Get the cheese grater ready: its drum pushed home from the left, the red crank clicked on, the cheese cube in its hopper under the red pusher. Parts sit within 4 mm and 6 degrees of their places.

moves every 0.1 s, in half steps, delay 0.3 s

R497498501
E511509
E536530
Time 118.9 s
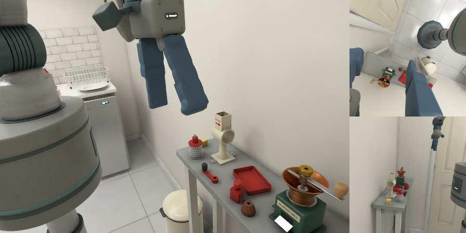C522 R490531341499600499446500584090e425410380

E568558
E594579
E600584
E583570
hold
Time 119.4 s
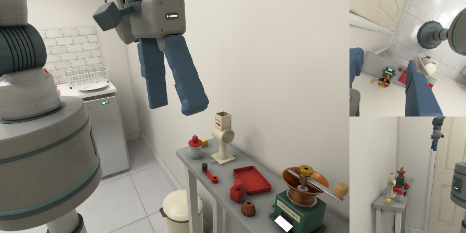C522 R490532341499600500446500584090e425410379

hold
hold
hold
hold
hold
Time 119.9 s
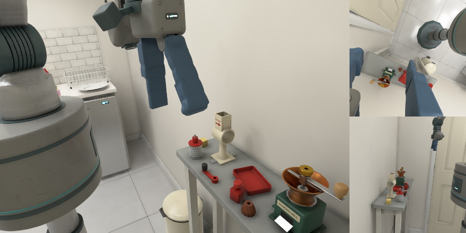C522 R490532341499600500446500584090e425410379

hold
R502516534504492498487
R508538569508484495474
R510554593509480494500
R513556598510478493475
R511556600512476491500
R512556601512476492491
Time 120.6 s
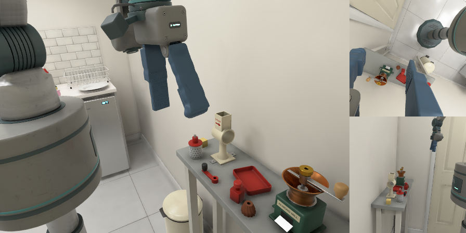C522 R492537349500600503440498580067e428411381

R511556600512478492500
R513556600511478491496
R512556601512478492500
R512556600512476492500
R513558600512476493500
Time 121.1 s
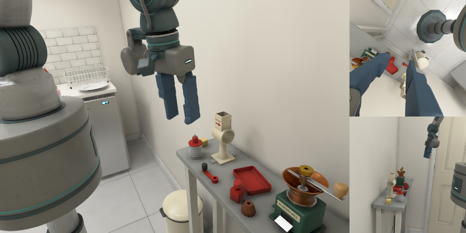C522 R496552375504599512425495566041e437414385

R514558601513476491500
R513556602513478491500
R510556601512478493500
R512556601511476491500
R513556601512476492500
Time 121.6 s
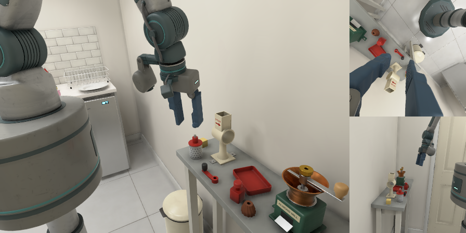C522 R500567400507597523413495549041e451422392

R515556601514478492500
R512556601514478492500
R512556600512476492500
R512554599512476490500
R512548592512480491500
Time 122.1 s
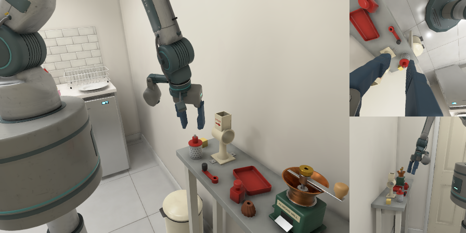C522 R503582426506594533405496530041e466435403

R510540578511484494500
R506524546508490497500
hold
R498496502
hold
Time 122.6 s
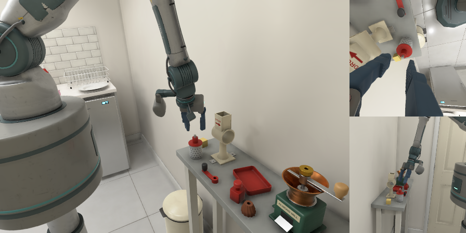C522 R506595448504591542401499512041e475447415

hold
hold
hold
R496496502
hold
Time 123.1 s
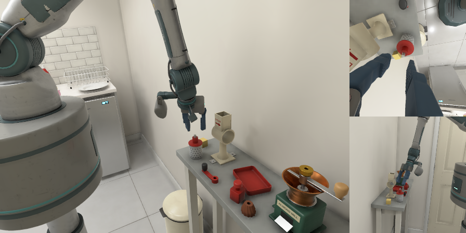C522 R506596449504590543401499512041e475447415

hold
hold
R496516502
R499534506500498498500
R499552508
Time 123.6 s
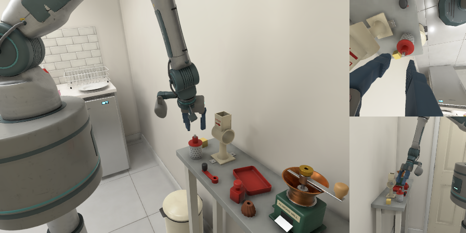C522 R506595449504590543401499512041e475447415

R499556508498500500496
R496550504498500500500
R496536502500500500491
R498518500
R502506500
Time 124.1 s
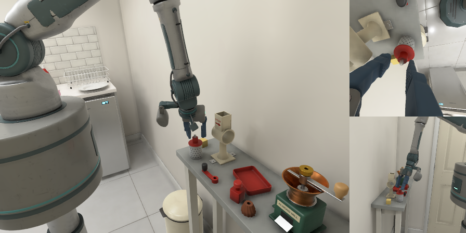C522 R507608451504590543401499511040e480457417

hold
R498498500
hold
R496498500500500498468
hold
hold
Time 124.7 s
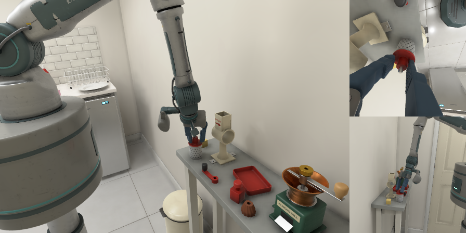C522 R507610451504590543401499511032e482460417

R498496500
hold
hold
R496486500
R496462500
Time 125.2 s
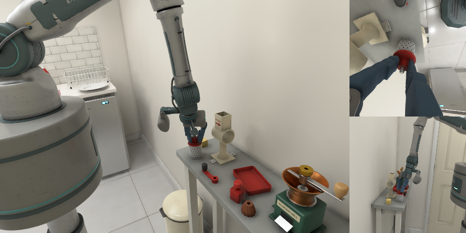C522 R507610451505590543401500511022e482460418

R498446500
R498440500
R496456500
R498476500
hold
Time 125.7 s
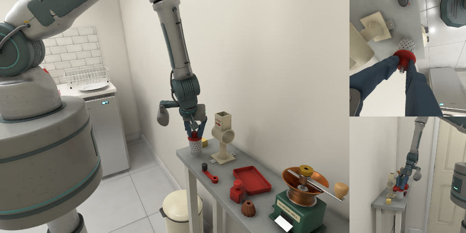C522 R507602450505590543401500511022e478452417

hold
hold
hold
hold
R496496500
hold
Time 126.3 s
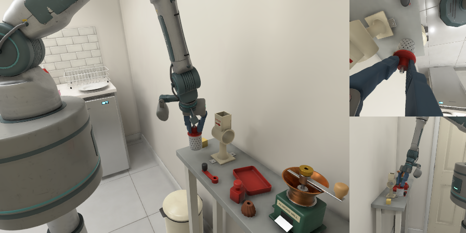C522 R507599450505590543401500511022e477450416

hold
R496498500
hold
R496496502498498500500
R499492512490492503500
R504490522480486504500
R507488531470482505500
R508488534468482502500
R509488534466482501500
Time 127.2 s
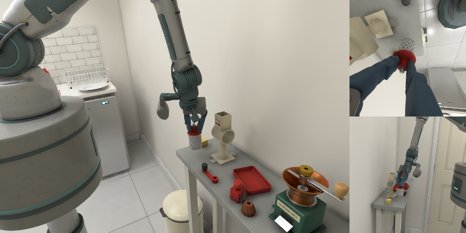C522 R508598452501593537400498506022e475449420

R508490532466482500500
R505494532464484497500
R502498530464486496500
R499500528465488493500
R499502526465488490500
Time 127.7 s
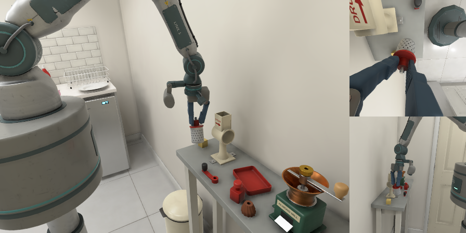C522 R511596461496600508401497490022e470449435

R497508526465490487500
R496512524466492485500
R496512522465494482500
R499510516465494481500
R502508513467494482500
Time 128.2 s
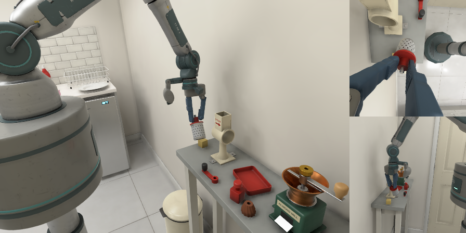C522 R511598468506597478402501481022e465456451

R506508511467494479500
R508508510467496479500
R509508508467496479500
R511506504467496482500
R513506504467496480500
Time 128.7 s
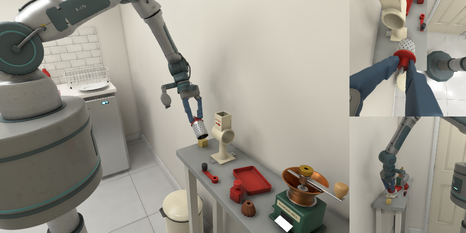C522 R513601472523584451404512475022e460467466

R514506502467496480500
R514504500467496479500
R516502498468496480500
R519502492470496481500
R522502480477496484500
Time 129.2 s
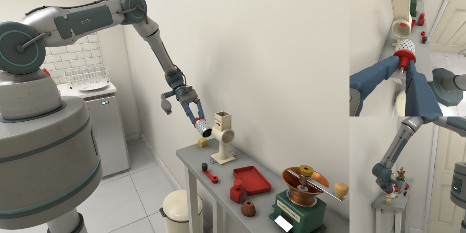C522 R517603474538562431408520467022e457485476

R521502471482498489500
R514498474
hold
hold
hold
